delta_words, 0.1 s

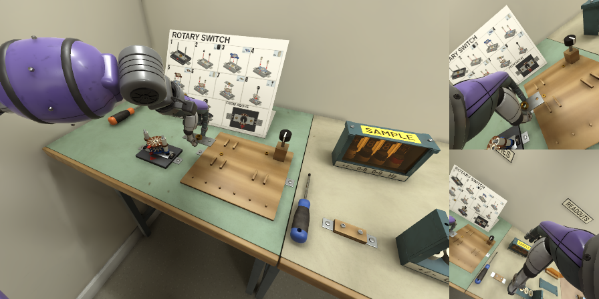R 189 -31 171, 0 100 0, 42 0 91, 96, tips 15 -12 123, 21 106 124, 4 106 125, -13 107 122. L -68 309 390, 1 100 1, -43 2 -90, 13, tips 15 -28 124, 16 -68 125, 6 -43 65, -10 -41 58. Base. Head 25 42. Camera 394, 0 67 74, 100 0 0

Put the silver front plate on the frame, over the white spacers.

R right 0 L left 61 up 12 away 16 tipaway 0 close 13t501491498i501510498m500500498r500500499 B500500500
